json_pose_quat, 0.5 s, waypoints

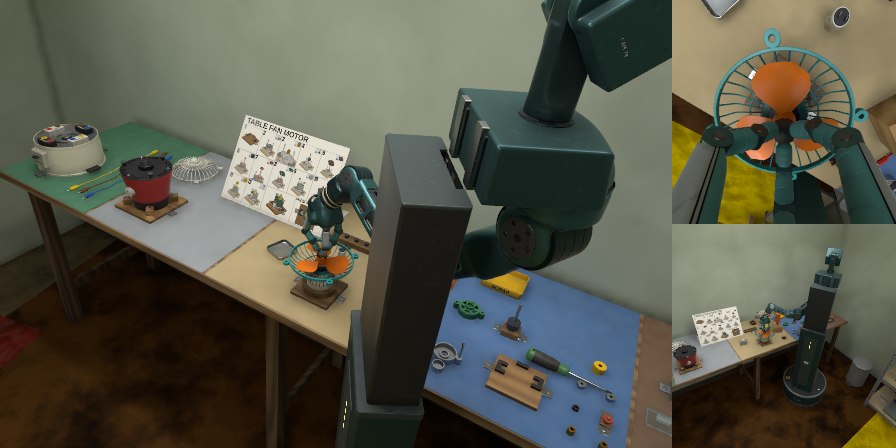R -229 453 948, -1 0 -100, 91 -41 -1, 15, tips 0 -16 150, 14 8 150, -14 8 151. Base. Camera -268 -605 1747, 5 83 -56, 100 -1 7
{"arm": {"position": [-0.229, 0.453, 0.948], "rotation": [0.002, -0.840, -0.543, 0.002], "gripper": 0.015, "thumb": [0.000, -0.016, 0.150], "index": [0.014, 0.008, 0.150], "middle": [-0.014, 0.008, 0.151]}, "base": [0.000, 0.000, 0.000]}

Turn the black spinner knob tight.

{"arm": {"position": [-0.229, 0.453, 0.943], "rotation": [0.001, -0.901, -0.435, -0.001], "gripper": 0.000, "thumb": [0.000, -0.007, 0.146], "index": [0.000, 0.000, 0.143], "middle": [0.001, -0.001, 0.142]}}
